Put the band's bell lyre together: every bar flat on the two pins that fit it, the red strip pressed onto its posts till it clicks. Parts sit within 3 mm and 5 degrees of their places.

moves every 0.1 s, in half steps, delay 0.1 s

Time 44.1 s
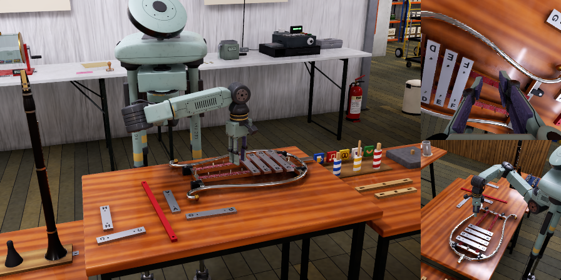C520 R525650614500600500423500436033e436605601

R456502398500448500500e458496511
R455500400497448501500e465494511
R453498402497448501500
R455502400500450500500
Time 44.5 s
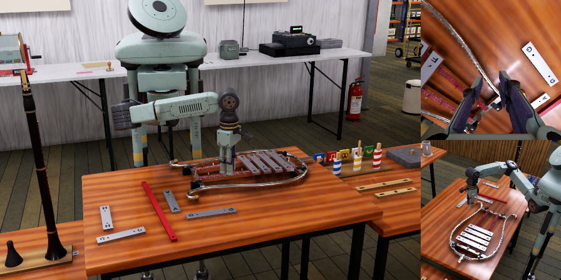C520 R514650590500600500455500411033e427605603

R455508400500450500500e484496506
R455512403497448501500e490492505
R460520410497448501500e492506502
R467530422498450499500e499524494
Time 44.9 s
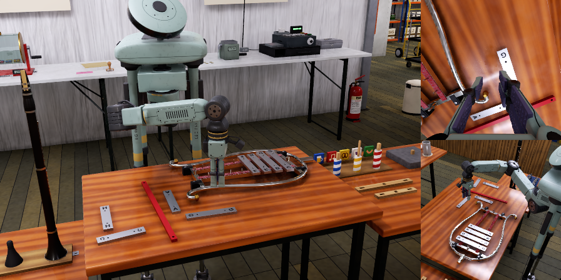C520 R505651569500600501490501400033e423606604

R476538444498458499500
R486538470497468501500
R494526487499482502500
hold
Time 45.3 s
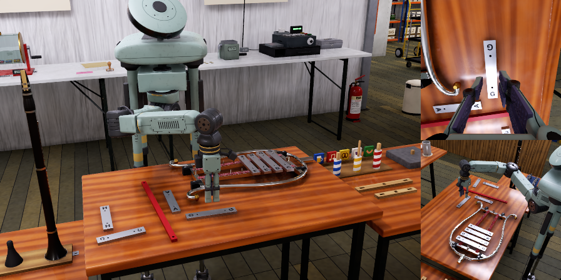C520 R499658557500600500520500402033e423611603

hold
hold
R502500501
hold
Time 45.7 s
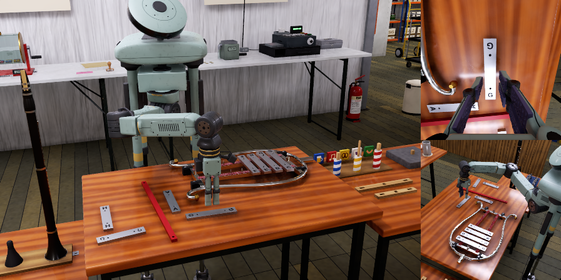C520 R499659557500600500523500403033e423612603

hold
hold
R501520503498500499512
R501540503
R502550501500500500500
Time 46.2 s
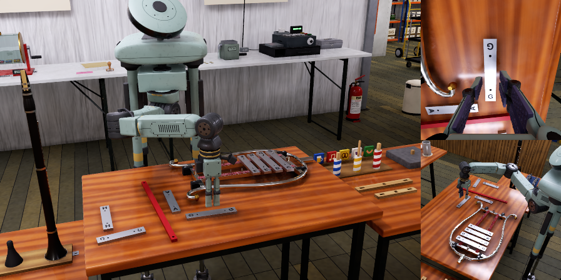C520 R499662557500600499523499403037e423613603

R500546500
R502536501
R500528500
R500514500
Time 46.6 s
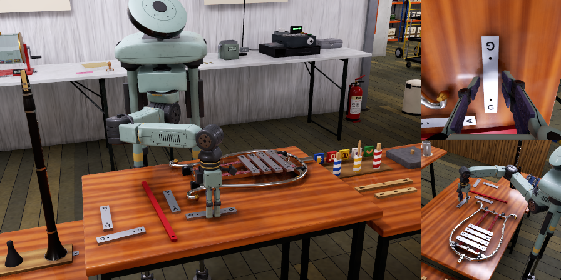C520 R499671557500600500523500403045e422617602

hold
hold
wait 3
R499498497
hold
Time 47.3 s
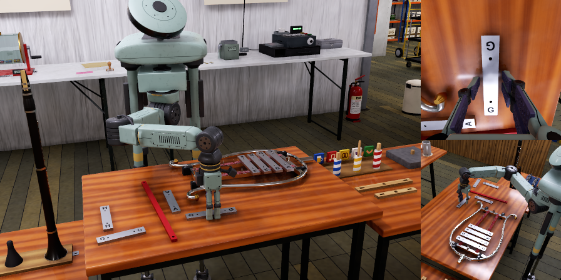C520 R499672557500600500523500403045e421618602

hold
hold
R500500500500500500473
hold
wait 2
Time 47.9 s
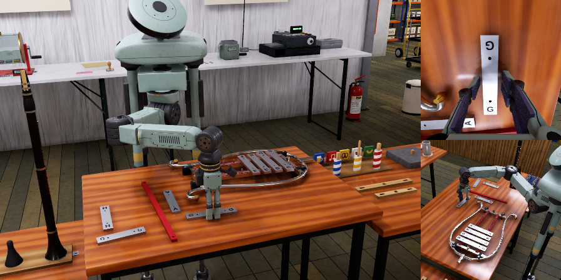C520 R499672557500600500523500403040e422618602

hold
hold
hold
hold
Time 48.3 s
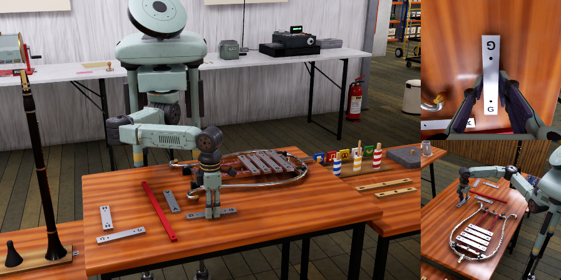C520 R499672557500600500523500403030e422618602

R500486500
R500462500
R502436508500502500500
R507420523500506500500
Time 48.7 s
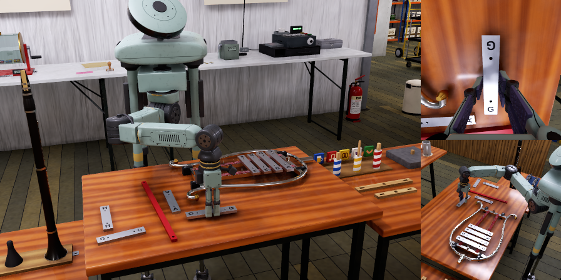C520 R499669557500600500523500403029e422616602

R514424542500518500500
R521440563502534501500
R528460579502548501500
R528474586500554500500
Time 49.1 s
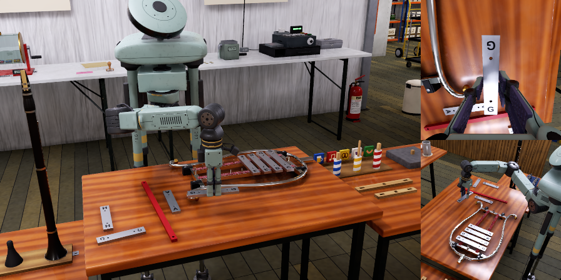C520 R502654565500600499510499400029e422608604

R529484589501556498500
R530492590501556498500
R532498591503556499500
R531500593503554499500
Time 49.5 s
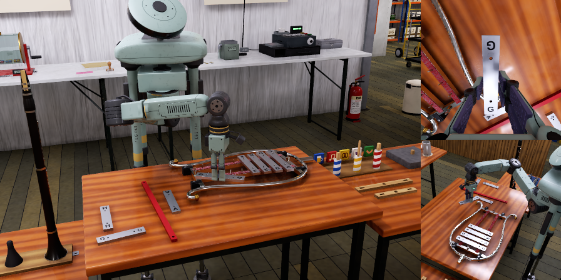C520 R508650583500600499471499404029e421602606

R530500590501554498500
R530500590500556500500e521478501
R530498590502554501500e528502489
R531500589503554499500e534498491
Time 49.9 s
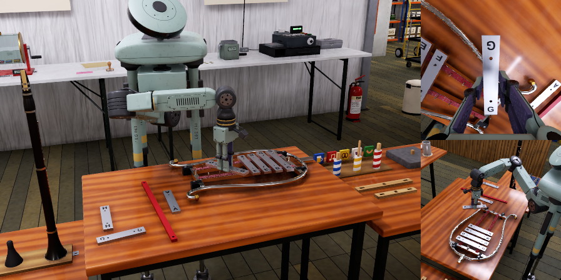C520 R514650602500600499436499423029e424596607

R533504590501556498500e537500490
R531504589500556500500e542500489
R528508586500550500500e546508487
R526512578503540499500e547516485
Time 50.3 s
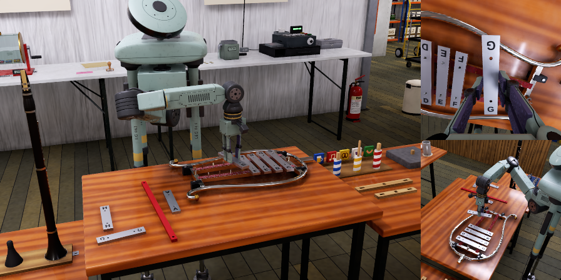C520 R521651621500600499412499453029e432596605

R519522560503524499500e538516489
R512532536e526512493
R505530518500504500500e510510495
R503516507
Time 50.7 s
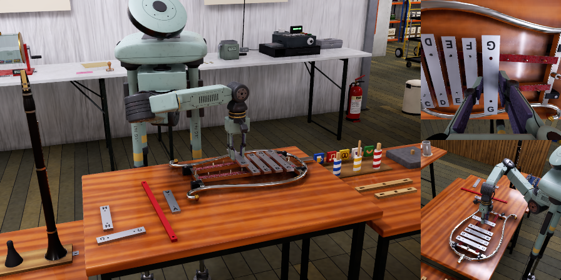C520 R525655633500600500404500471029e440598603

hold
hold
hold
R501508498500498500500
R501520498
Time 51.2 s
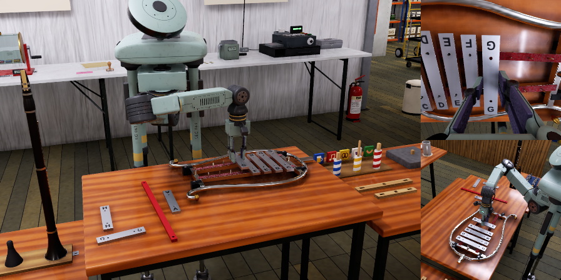C520 R525657634500600500404500472029e441599602

R500526500
R499526502
R500520500
R500516500
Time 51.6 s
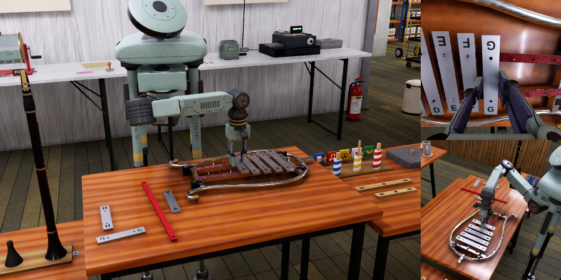C520 R525662634500600500404500471029e441601602

R500510500
hold
hold
R500502500500500500510
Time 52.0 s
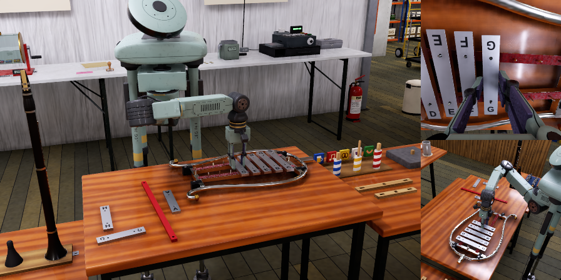C520 R525664634500600500404500471029e441602601

R500502500500500500503
R500486500
R500458500
R485440486
